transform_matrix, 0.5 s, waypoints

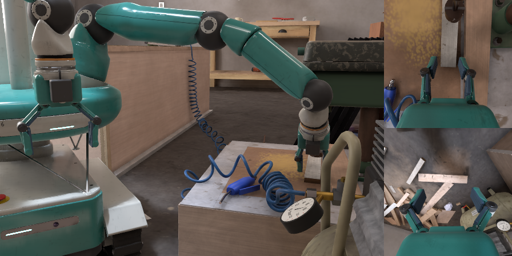R 437 36 171, 0 0 -100, 0 100 0, 96. L 440 652 43, -32 38 -87, 74 67 2, 48. Camera 1085 -52 346, -86 46 -22, 47 88 0
right matrix: -1.000 0.000 -0.002 0.437 0.000 1.000 0.000 0.036 0.002 0.000 -1.000 0.171; gripper: 0.096
left matrix: -0.586 0.743 -0.324 0.440 0.636 0.670 0.383 0.652 0.501 0.019 -0.865 0.043; gripper: 0.048

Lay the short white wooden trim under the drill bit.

right matrix: -1.000 0.000 -0.001 0.437 0.000 1.000 0.000 0.036 0.001 0.000 -1.000 0.171
left matrix: -0.588 0.738 -0.332 0.438 0.635 0.675 0.376 0.608 0.501 0.010 -0.865 0.118; gripper: 0.096
